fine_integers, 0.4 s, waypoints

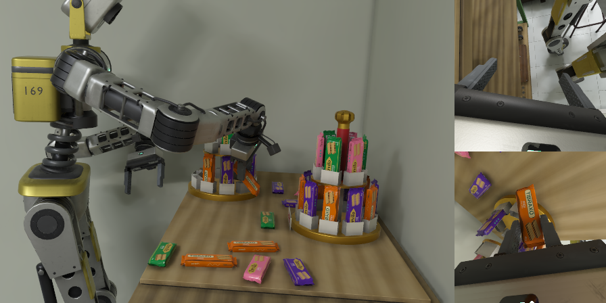R 486 -102 963, 8 50 -86, -56 -69 -45, 35. L 212 113 858, -5 -62 -78, -82 47 -32, 110. Base. Camera 180 -1387 1292, 19 96 -20, 98 -19 4
48612,-10242,96262,-24925,7915,1045,3529,21175,11259,85814,12244,-23798,7999,11000,0,0,0

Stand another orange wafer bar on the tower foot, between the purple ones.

50165,-6405,101298,-23244,11400,7108,3321,21177,11272,85813,12241,-23795,8001,11000,2,1,4
